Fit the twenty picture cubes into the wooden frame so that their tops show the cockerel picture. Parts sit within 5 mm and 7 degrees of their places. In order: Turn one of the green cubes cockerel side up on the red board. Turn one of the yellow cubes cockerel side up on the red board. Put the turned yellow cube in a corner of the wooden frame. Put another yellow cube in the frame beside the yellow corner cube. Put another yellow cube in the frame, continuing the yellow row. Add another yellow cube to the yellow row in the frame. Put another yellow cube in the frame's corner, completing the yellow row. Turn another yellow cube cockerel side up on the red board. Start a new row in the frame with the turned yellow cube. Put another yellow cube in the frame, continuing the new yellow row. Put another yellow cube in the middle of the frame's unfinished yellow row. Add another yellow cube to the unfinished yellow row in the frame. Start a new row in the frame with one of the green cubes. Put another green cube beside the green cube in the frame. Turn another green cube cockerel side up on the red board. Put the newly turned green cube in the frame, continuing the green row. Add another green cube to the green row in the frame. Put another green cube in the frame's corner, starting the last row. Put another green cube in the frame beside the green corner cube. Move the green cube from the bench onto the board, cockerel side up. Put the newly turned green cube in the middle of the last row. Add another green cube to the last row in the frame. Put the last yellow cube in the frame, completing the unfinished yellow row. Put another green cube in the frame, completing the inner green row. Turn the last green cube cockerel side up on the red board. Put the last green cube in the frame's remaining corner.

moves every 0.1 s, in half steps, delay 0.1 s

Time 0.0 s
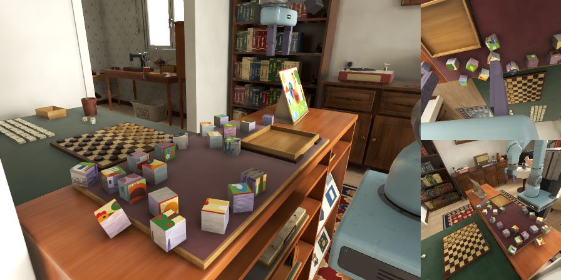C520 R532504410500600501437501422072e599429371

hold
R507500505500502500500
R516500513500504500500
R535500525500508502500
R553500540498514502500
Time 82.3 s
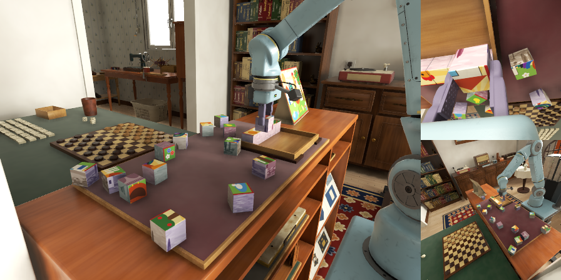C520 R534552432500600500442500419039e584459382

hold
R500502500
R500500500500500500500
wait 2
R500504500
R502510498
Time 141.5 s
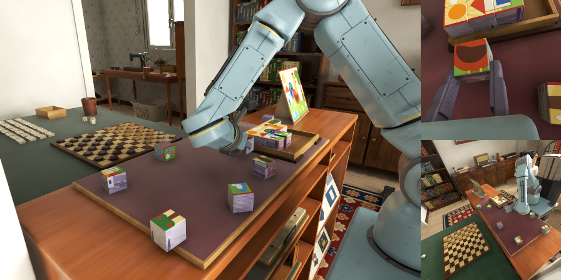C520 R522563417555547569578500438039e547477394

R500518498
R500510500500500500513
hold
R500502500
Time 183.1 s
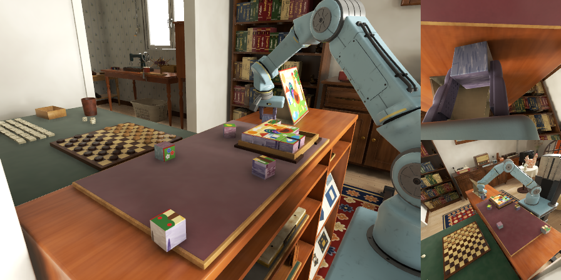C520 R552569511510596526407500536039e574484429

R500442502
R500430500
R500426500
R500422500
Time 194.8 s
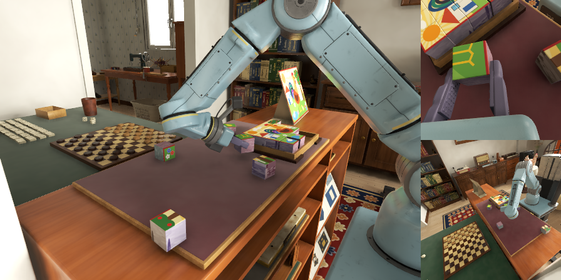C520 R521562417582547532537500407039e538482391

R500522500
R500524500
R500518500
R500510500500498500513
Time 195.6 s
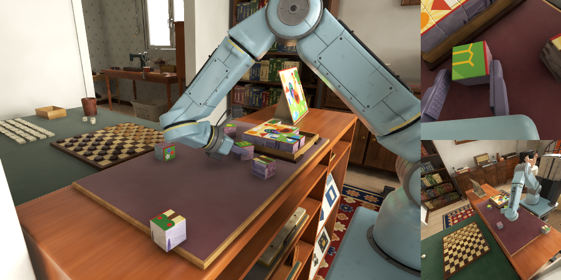C520 R521567417582547533537500407052e536485393

hold
R500500498
R501496496
R501490496
R502482498
R502468500
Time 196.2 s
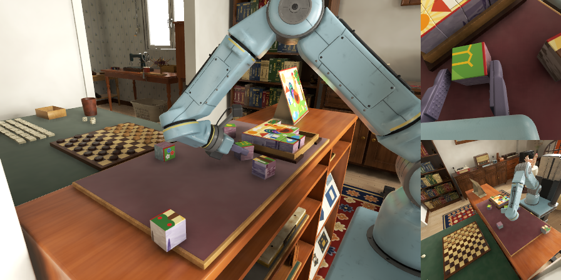C520 R521566416582547533537500407052e537485392

R500452500
R498448500
R500456500499506504500
R498472498495532521500
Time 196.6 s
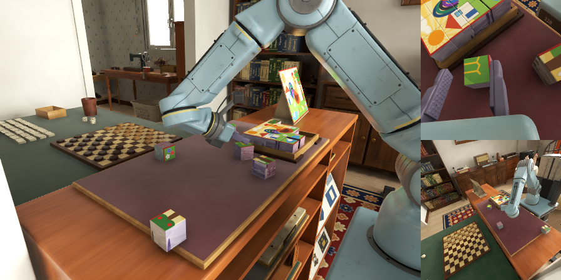C520 R521559416582547533537500407052e540480389

R496488497492560539500
R492500499495574550500
R488502498502580557500
R486502500510582556500
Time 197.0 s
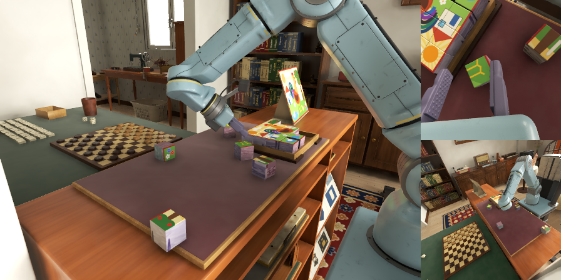C520 R520554416573568501500501400052e549476395

R485502504516582553500
R485504506523576548500
R487502508528572541500
R488502512533570535500
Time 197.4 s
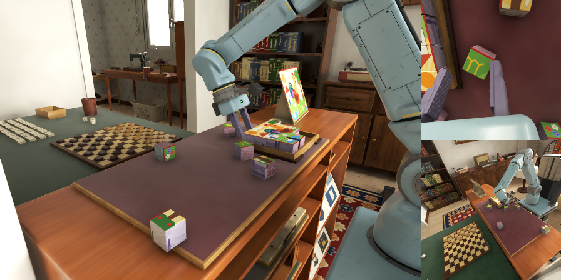C520 R517554416534592479444501417052e563468394

R490504515536566532500
R492510511529554523500
R497514510524540514500
R497514506515524506500
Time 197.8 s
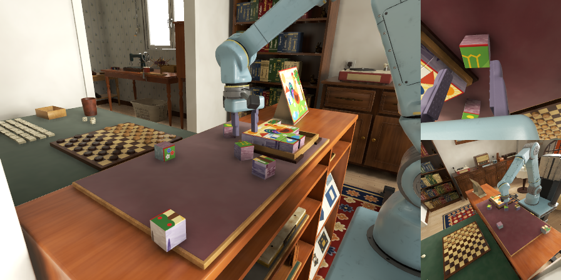C520 R515555419506599491414500449052e572462386

R498512502508510503500
R500508502
R502502500500500500500
hold
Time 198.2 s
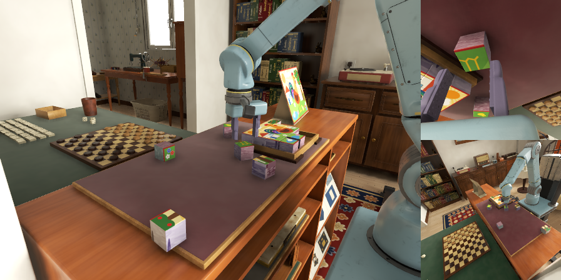C520 R515558420500600500407500463052e572461384

R500500500
R500502500
R500508500
R500518500
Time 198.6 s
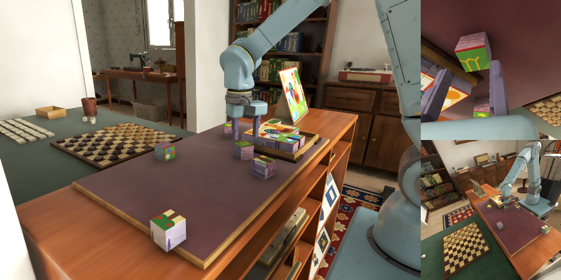C520 R515559420500600500407500463052e573461384

R500530500
R502540500
R502536500
R500524500500498500480
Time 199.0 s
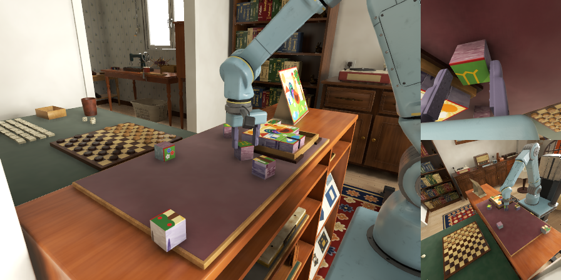C520 R515566420500600500407500463052e570463386

R502512500
R504504503
hold
hold
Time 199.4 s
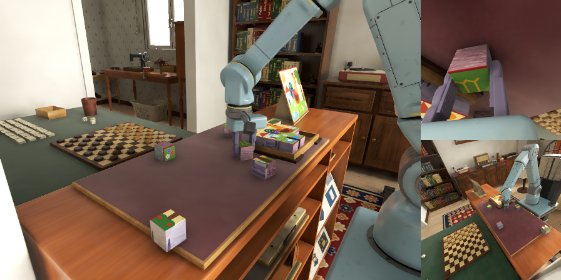C520 R516568420500600500408500462039e568463388

hold
hold
R500498500500500500490
hold
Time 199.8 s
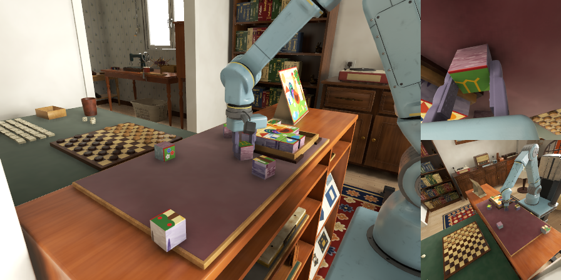C520 R516568420500600500408500462039e568463388

R500500500
hold
R500496500
R500486500
R500470500
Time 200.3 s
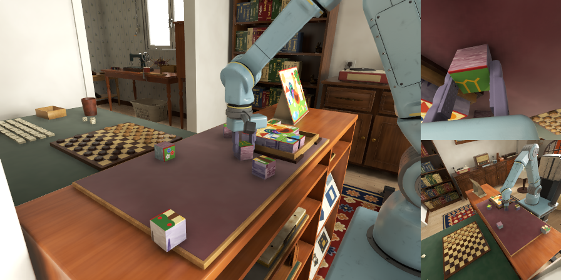C520 R516568420500600500408500462039e569463388

R500454500
R512446504500496500500
R534446513500490500500
R561452525500482500500
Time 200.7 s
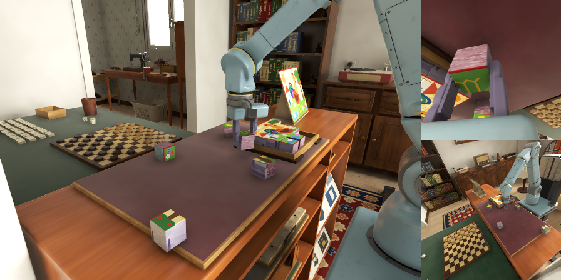C520 R517559420500600500408500461039e573461384

R585464537500474500500
R603474544500470500500
R611482545500468500500
R613492545500466500500
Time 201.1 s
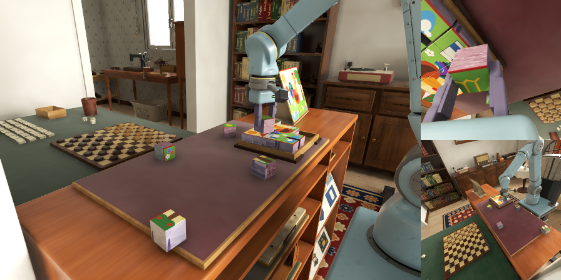C520 R531551427500600500415500448039e586457380

R610502547500466500500
R603508544502470498500
R582514534502476498500
R555516524500482498500
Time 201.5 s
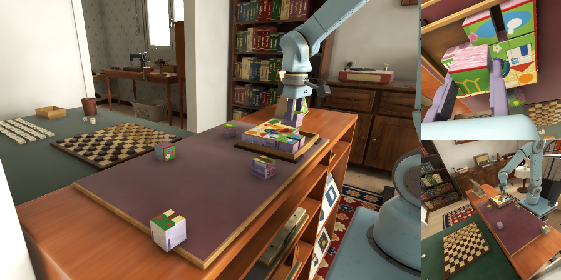C520 R558550438500600500432500427039e594455378

R528516512500490500500
R512510504
R504504501
hold
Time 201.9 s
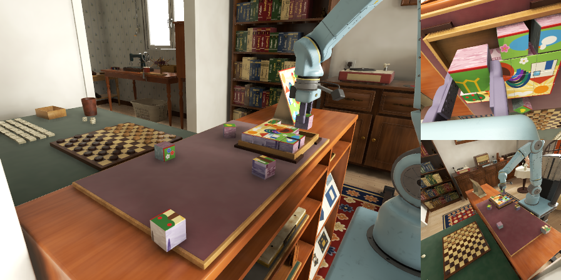C520 R566553441500600500439500421039e594456380

hold
R500504500
R500510500
R500518500
R500524500
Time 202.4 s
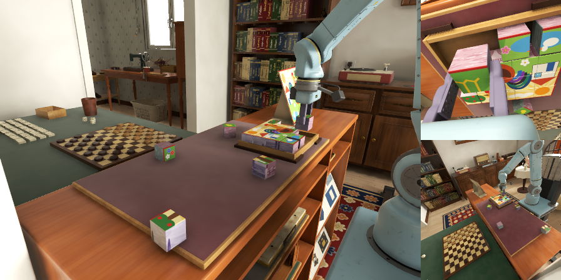C520 R566554441500600500439500421039e594456380

R500528502
R497526504
R498526502
R498530500
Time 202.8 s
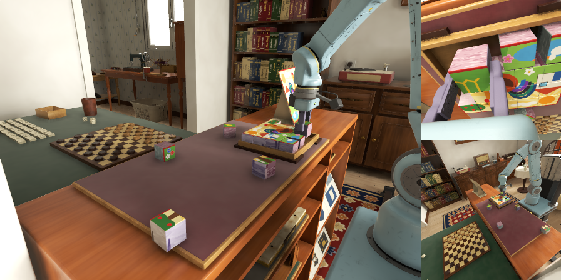C520 R566560441500600500439500421039e592457384

R499526496
R497520493
R494512489
R490506486
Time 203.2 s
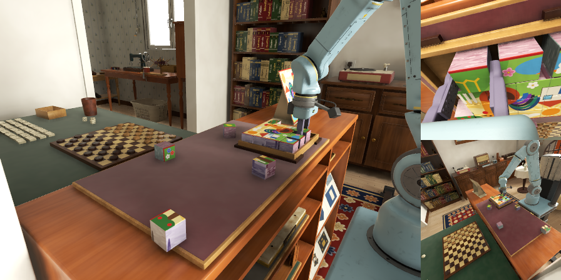C520 R566565441500600500439500421039e590458387

R490500486
R493500491
hold
hold
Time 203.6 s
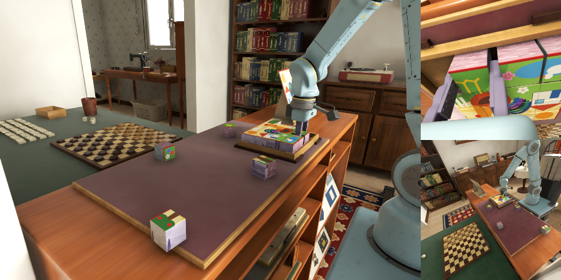C520 R564566438500600500439500421039e590457386

hold
R502500502500500500510
R502502502500500500507
hold
R500500500
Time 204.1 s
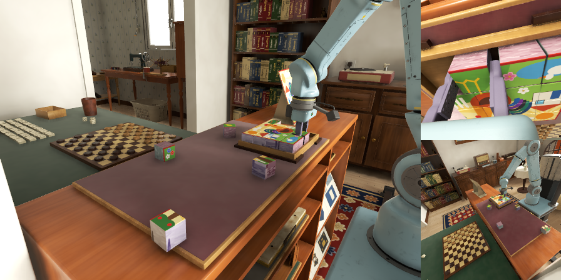C520 R564566438500600500439500421039e590458386

hold
hold
hold
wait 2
R498496498
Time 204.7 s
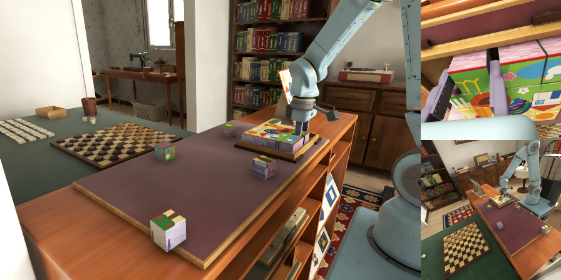C520 R564566438500600500439500421046e590458386

R498490498
R500482500
R500468500
R496456501500502500500
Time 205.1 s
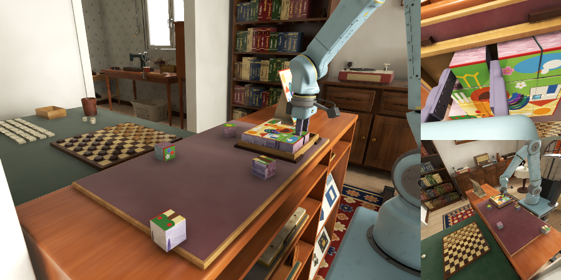C520 R564563438500600500439500421046e591457385

R478450511500510500500
R458456522500518500503
R432466534498530500500
R413476544498540500500
